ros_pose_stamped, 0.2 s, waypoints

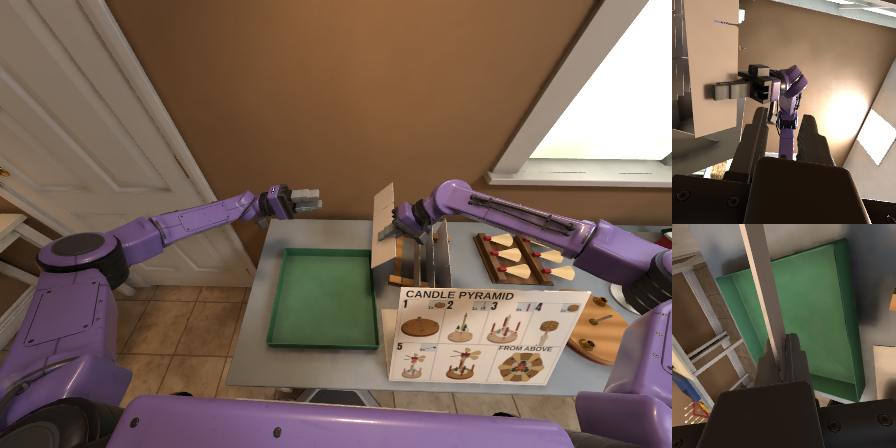R 520 -116 218, 2 60 -80, -9 -79 -60, 6. L 573 81 308, 3 -99 15, -1 15 99, 30. Base. Camera 127 4 744, 64 3 -77, 5 -100 0
right_pose: {position: {x: 0.5200, y: -0.1156, z: 0.2184}, orientation: {x: -0.947, y: 0.049, z: 0.004, w: 0.318}}
right_gripper: {position: 0.0056}
left_pose: {position: {x: 0.5730, y: 0.0812, z: 0.3083}, orientation: {x: 0.653, y: 0.009, z: 0.013, w: 0.758}}
left_gripper: {position: 0.0299}
base: {forward: 0.0000, left: 0.0000, turn_left: 0.000}

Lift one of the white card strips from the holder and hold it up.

right_pose: {position: {x: 0.5176, y: -0.0869, z: 0.2450}, orientation: {x: -0.910, y: 0.032, z: 0.006, w: 0.414}}
right_gripper: {position: 0.0000}
left_pose: {position: {x: 0.5730, y: 0.0813, z: 0.3084}, orientation: {x: 0.653, y: 0.009, z: 0.013, w: 0.758}}
